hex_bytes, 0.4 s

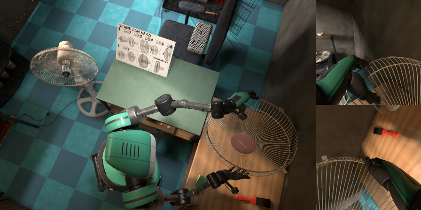R 465 1190 12, 70 7 71, 42 76 -49, 20, tips 59 94 83, 31 124 113, 5 133 120, -20 126 113, -46 111 95. L 437 961 271, 65 73 -20, -50 23 -83, 96, tips 15 11 123, 21 -102 125, 4 -103 125, -13 -103 122, -27 -102 104. Base. Camera 2259, 0 96 28, 100 0 0

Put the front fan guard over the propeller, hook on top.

800800800800800800F2D8008008008008008008008008008008008008008008008008008008008008002018008008008047CF7F080080080080080080080080080076287683C
